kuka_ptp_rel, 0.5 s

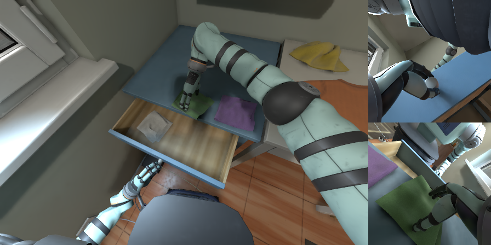R joints 101 13 -57 41 152 -129 -57, 561 48 753, -1 1 -100, -90 43 2, 76, tips 12 -5 104, 18 84 105, 3 83 105. L joints -20 25 -18 109 -30 71 1, 303 147 662, 76 -64 -13, -11 8 -99, 27, tips 13 -22 104, 18 -60 105, 3 -63 105. Torso joints 83. Base. Head 9 41. Camera 259 12 1149, 45 11 -89, 14 -99 -6

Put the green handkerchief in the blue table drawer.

R: PTP_REL {A1 -0.52, A2 -0.10, A3 -0.88, A4 4.45, A5 2.25, A6 -3.35, A7 0.98}
R: GRIP(61.0)
R: SET_middle({middle_x -0.1, middle_y 1.2, middle_z -0.1})
L: GRIP(11.6)
